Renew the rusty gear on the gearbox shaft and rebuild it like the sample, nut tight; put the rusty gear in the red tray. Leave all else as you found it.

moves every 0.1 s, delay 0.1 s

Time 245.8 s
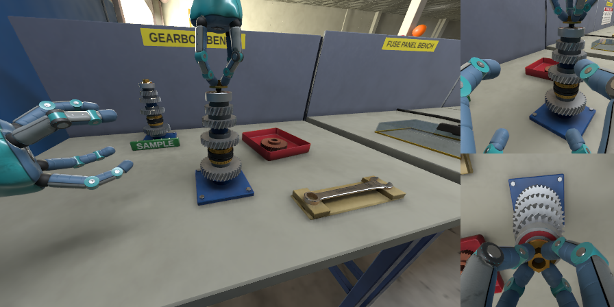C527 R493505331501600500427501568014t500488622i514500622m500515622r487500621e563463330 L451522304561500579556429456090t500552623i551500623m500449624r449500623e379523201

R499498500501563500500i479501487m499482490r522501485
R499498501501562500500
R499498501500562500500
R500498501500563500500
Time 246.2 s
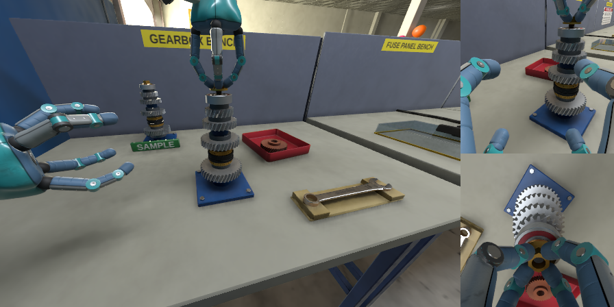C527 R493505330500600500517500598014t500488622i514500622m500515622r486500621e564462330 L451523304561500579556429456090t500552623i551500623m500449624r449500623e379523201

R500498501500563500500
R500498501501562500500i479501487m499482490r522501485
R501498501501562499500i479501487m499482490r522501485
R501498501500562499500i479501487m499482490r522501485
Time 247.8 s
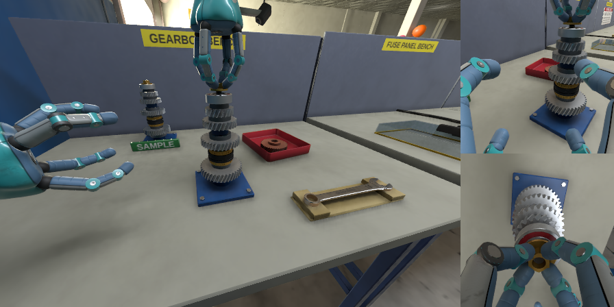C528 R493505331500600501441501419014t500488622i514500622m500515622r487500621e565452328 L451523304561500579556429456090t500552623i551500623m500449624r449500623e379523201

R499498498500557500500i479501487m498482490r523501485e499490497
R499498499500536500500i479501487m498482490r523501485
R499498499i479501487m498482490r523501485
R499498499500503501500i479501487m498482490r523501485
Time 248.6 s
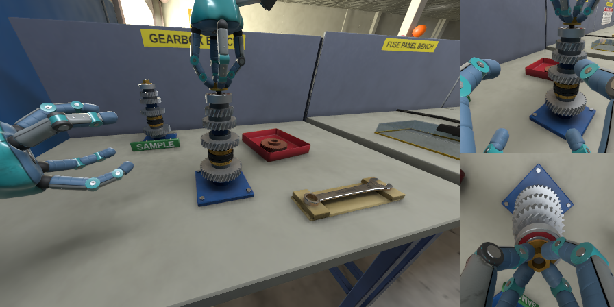C527 R493505331500600500404500474014t500488622i514500622m500515622r487500621e565449327 L451522304561500579556429456090t500552623i551500623m500449624r449500623e379523201

R499497499500496500500t500499500i501500500m500501500r499500500
R499497499500493500500t500498500i502500500m500502500r498500500
R499496499500487501500t500497500i503500500m500503500r497500500
R499497499500469501500i503500500m500503500r497500500
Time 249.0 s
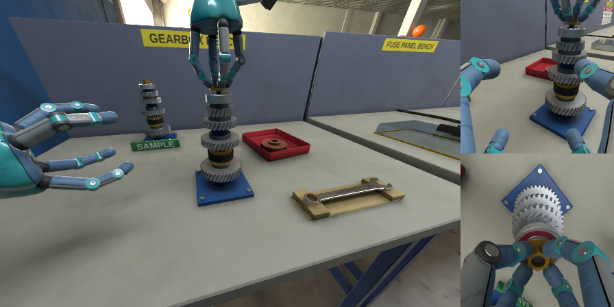C527 R493505331501600500406500466019t500484623i516500623m500517622r484500622e564449327 L451522304561500579556429456090t500552623i551500623m500449624r449500623e379523201

R500498499500450500500t500499499m500502500r498500500
R500499499500441500500m500500499r500500499
R501499499500440500500t500498500m500499500r501500500
R501499499500439501500t500497500i501500500m500500501r499500501
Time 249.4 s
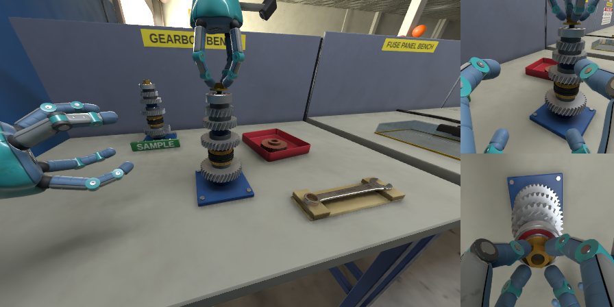C527 R493504331500600500452500413023t500483622i519500623m500519622r483500621e564452328 L451523304561500579556429456090t500552623i551500623m500449624r449500623e379523201

R501499499500439501500i501500500m500501501r497500502
R500499499501439500500
R500499499501439500500i501500500m500501500e499503501
R501499499500438500500m500501500
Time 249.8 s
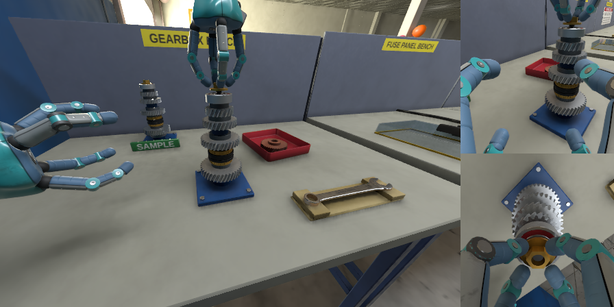C527 R493505331500600500538500407026t500480622i520500623m500519623r481500623e564455329 L451523304561500579556429456090t500552623i551500623m500449624r449500623e379523201

R501498500500439501500r499500500
R500499500500440501500
R500499499500439500500
R500498499500438500500
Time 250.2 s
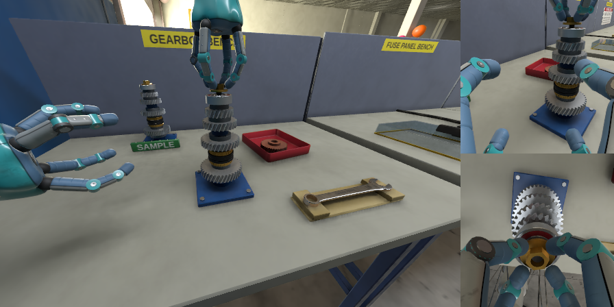C527 R493505331500600500596500472027t500480622i520500623m500520623r480500623e564458329 L451523304561500579556429456090t500552623i551500623m500449624r449500623e379523201

R501498499500438500500
R501499499500439500500
R500499499500439501500
R500499499500440501500
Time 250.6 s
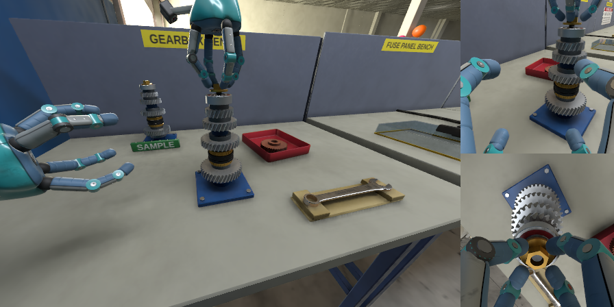C527 R493505331500600500581500558027t500480622i520500623m500520623r480500623e564461330 L451523304561500579556429456090t500552623i551500623m500449624r449500623e379523201

R501499499500440500500
R501498499500439500500e501501500
R500498499500439501500
R500498499500439501500
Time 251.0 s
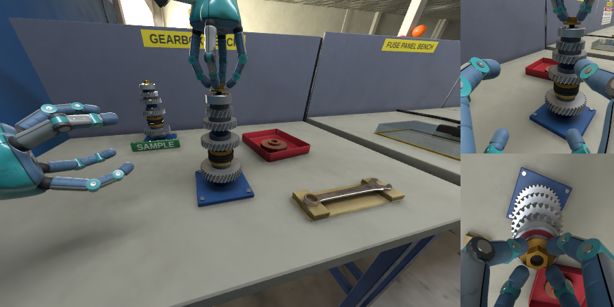C527 R493505331500600500506500600027t500480622i520500623m500520623r480500623e564462330 L451523304561500579556429456090t500552623i551500623m500449624r449500623e379523201

R500499499500439500500
R500500500500439500500
R501500500500439500500
R501500499500438501500
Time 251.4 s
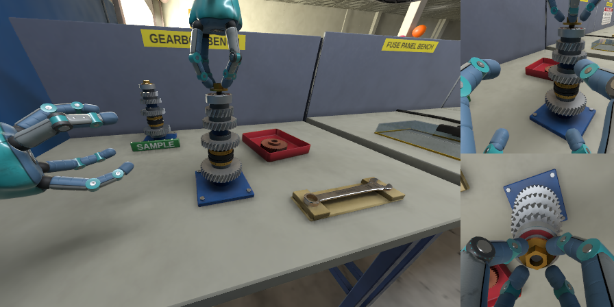C527 R493505331500600500426500567027t500480622i520500623m500520623r480500623e563464330 L451523304561500579556429456090t500552623i551500623m500449624r449500623e379523201

R501500499500443501500
R500500499501464500500
R500498499501486500500
hold
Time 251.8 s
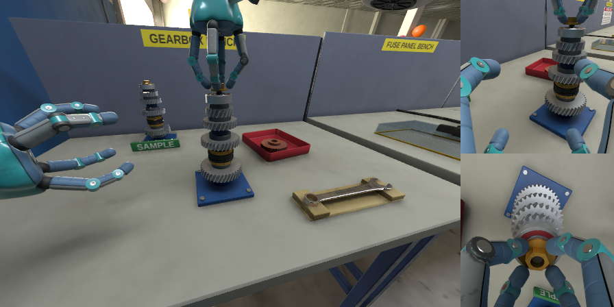C527 R493505331500600500400500508027t500480622i520500623m500520623r480500623e563466330 L451523304561500579556429456090t500552623i551500623m500449624r449500623e379523201

hold
R501499500500501500500t500503500i497500500m500496500r504500500
R500499500500502500500i496500500r505500500
R500499499500503500500t500503500m500495500
R500499499500504500500t500503501i496500500m500495500r505500500
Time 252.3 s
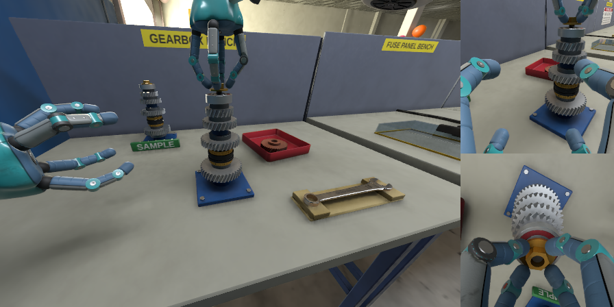C527 R493505331500600500400500508023t500482622i518500623m500518623r482500623e563466330 L451523304561500579556429456090t500552623i551500623m500449624r449500623e379523201

R501499499500506500500t500503501i501500500m500495500r501500500
R501499499500511500500t500504501m500501500
R501499499500529500500t500503498i494500497m500494497r507500497
R501499499500549500500t500509495i484500493m500484492r516500492
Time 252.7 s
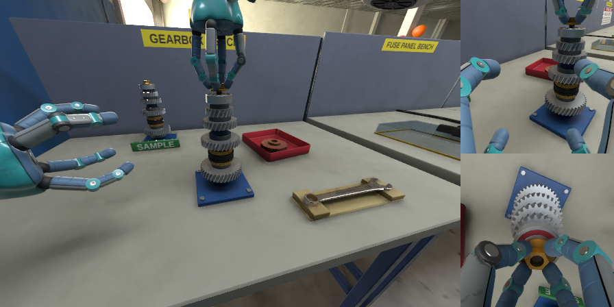C527 R493505331500600500402500518019t500484624i518500623m500517624r483500624e563466330 L451523304561500579556429456090t500552623i551500623m500449624r449500623e379523201

R500499499500558500500t500515491i476500487m500475486r524500486e502493499
R500499499500561500500t500516490i474500485m500474484r526500484
R500499499499561499500
R500499499499561499500
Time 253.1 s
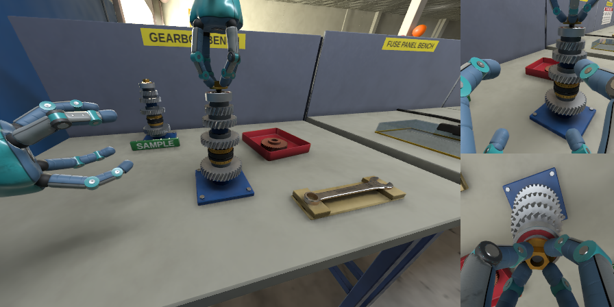C527 R493504331500600501444499583017t500486623i518500623m500517624r483500624e564463330 L451522304561500579556429456090t500552623i551500623m500449624r449500623e379523201

R500499498500561500500
R500499499500561500500i478500487
R499499499500562500500
R499499499500561500500
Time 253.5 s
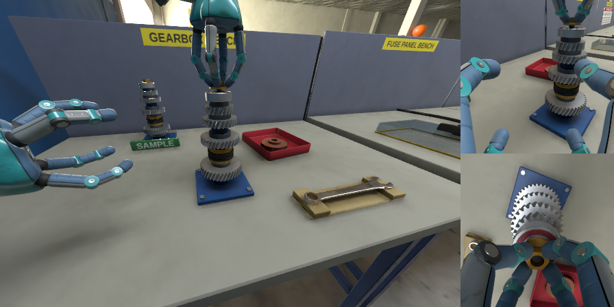C527 R493504331501600500530499596017t500486622i515500622m500516624r484500624e564461330 L451522304561500579556429456090t500552623i551500623m500449624r449500623e379523201

R499499499500561501500
R499499500500561501500
R499499500500560501500
R499499500501561501500
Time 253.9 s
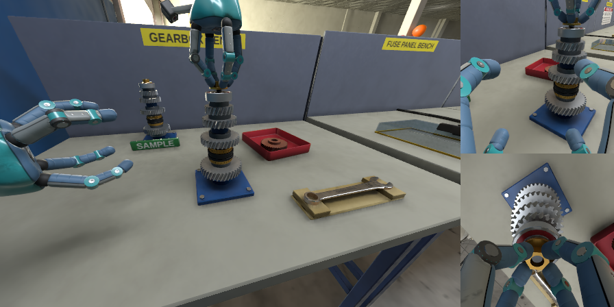C527 R493505331501600500593499537017t500486622i515500622m500516624r484500624e564460330 L451522304561500579556429456090t500552623i551500623m500449624r449500623e379523201

R499499500501562500500
R499499500501562500500
R500498501501561500500e501492499
R500498501501561500500
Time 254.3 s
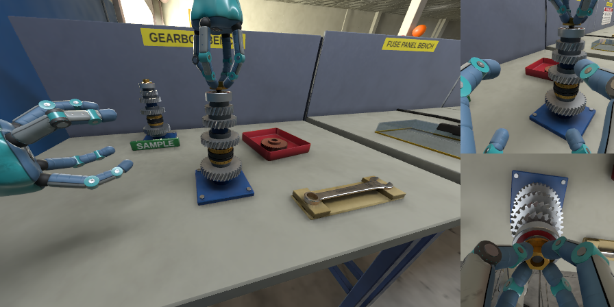C527 R493505330501600500587499450017t500486622i515500622m500516624r484500624e564458329 L451522304561500579556429456090t500552623i551500623m500449624r449500623e379523201

R500499501501562500500
R500499501501561500500
R501498501501561500500
R501498500501562499500e499491498
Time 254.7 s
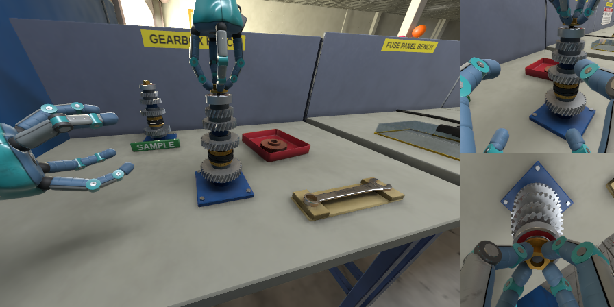C527 R493506330500600500515500401017t500486622i515500622m500516624r484500624e564456329 L451523304561500579556429456090t500552623i551500623m500449624r449500623e379523201

R501498500500562499500
R501498500500561499500
R501498500500561499500
R501498500500557499500
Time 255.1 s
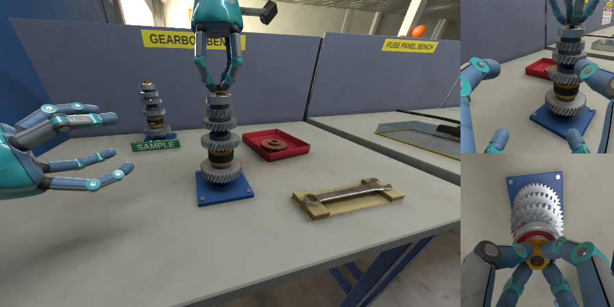C527 R493506331500600500432500427017t500486622i515500622m500516624r484500624e565453328 L451523304561500579556429456090t500552623i551500623m500449624r449500623e379523201

R501498499500536499500
hold
R501498499500502500500
hold
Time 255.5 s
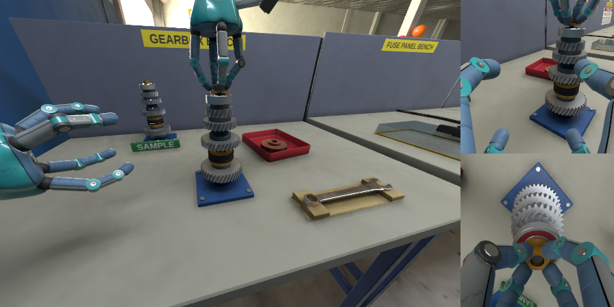C527 R493506331500600500404500472017t500486622i515500622m500516624r484500624e565451328 L451523304561500579556429456090t500552623i551500623m500449624r449500623e379523201

hold
R501498499500499499500t500511494i483500490m500480489r520500489
R501498499500497499500t500504498i494500497m500493497r507500497
R501497499500493499500t500499500i501500500m500501500r499500500
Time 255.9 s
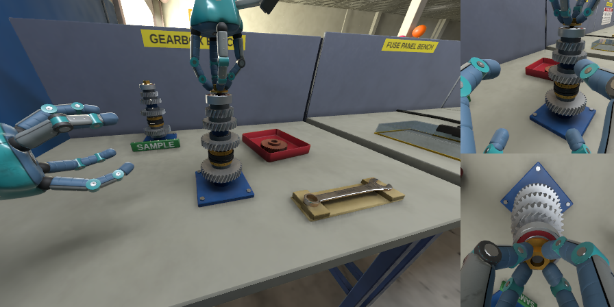C527 R493506331500600501404500472017t500486622i515500622m500517624r484500624e565451328 L451523304561500579556429456090t500552623i551500623m500449624r449500623e379523201

R501497499499487500500t500498500i502500500m500502500r498500500
R501497499499469500500t500497500i503500500m500504500r496500500
R500498500500451500500t500497500i503500500m500505500r496500500e500504501
R500498499500442500500t500498500r496500500
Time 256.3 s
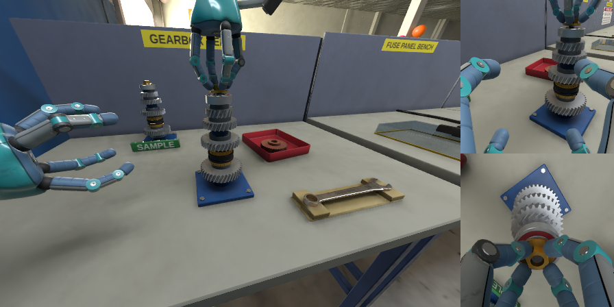C527 R493505331500600500419500441022t500483622i518500623m500519624r481500624e564452328 L451523304561500579556429456090t500552623i551500623m500449624r449500623e379523201

R500499499500439500500t500498500
R501499499500438501500t500498500i502500500
R501499499500439501500
R500499499500440500500m500500499r500500499
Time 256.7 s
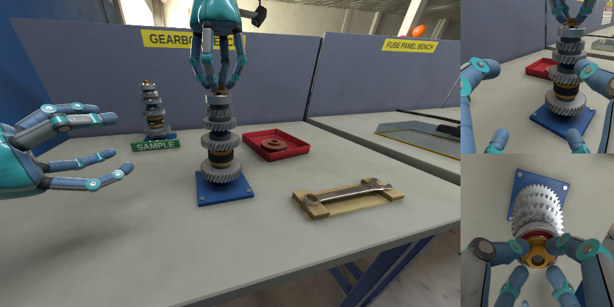C527 R493505331500600500494500400028t500480622i520500623m500522624r478500624e565456329 L451523304561500579556429456090t500552623i551500623m500449624r449500623e379523201

R500498499501439500500
R500498499500439501500t500499501
R501499499500439501500e500504501
R501499499500440500500
